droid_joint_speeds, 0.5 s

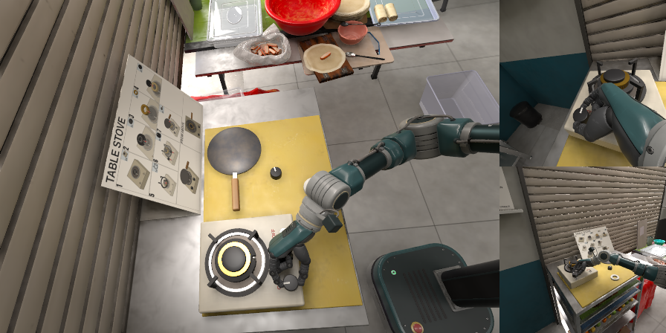R joints 28 40 -25 96 66 -49 42, 615 -121 954, 7 77 -64, 99 -10 0, 16, tips 15 25 124, 15 68 125, 7 45 63, -10 43 56, -22 42 51. Torso joints 727. Base. Camera 638 -76 1622, 1 -47 -88, -97 19 -12

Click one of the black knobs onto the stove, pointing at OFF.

[-0.04, -0.03, -0.02, -0.09, 0.05, 0.07, -0.13, 0.99, 0.000, 0.000, 0.000, 0.000, 0.000, 0.000, 0.000, 0.000, 0.000, 0.000, 0.000, 0.000, 0.000, 0.000, 0.000, 0.000, 0.000, 0.000, 0.000]
